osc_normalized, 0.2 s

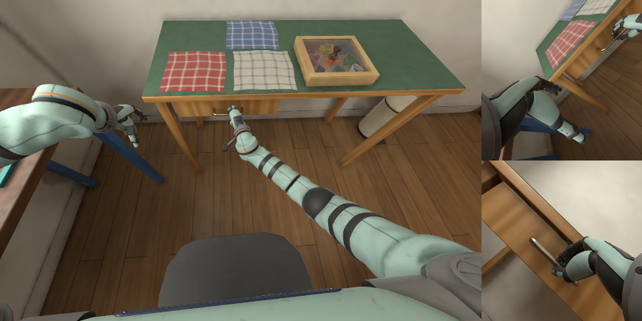R 676 -19 712, 75 14 -64, 63 12 77, 2, tips 13 34 103, 18 50 104, 4 47 104. L 502 252 857, -1 0 -100, -100 0 1, 81, tips 13 10 103, 18 -89 104, 3 -90 105. Base. Head -5 50. Camera 188 -6 1254, 44 -6 -89, -9 -100 2

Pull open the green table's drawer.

[-0.024, -0.002, -0.002, 0.000, 0.000, 0.000, 1.00, 0.000, 0.000, 0.000, 0.000, 0.000, 0.000, 0.000, 0.000, 0.000, 0.000, 0.000, 0.000, 0.000, 0.000, 0.000, -1.00, 0.000, 0.000, 0.000, 0.000, 0.000, 0.000, 0.000, 0.000, 0.000, 0.000, 0.000, 0.000, 0.000, 0.000]
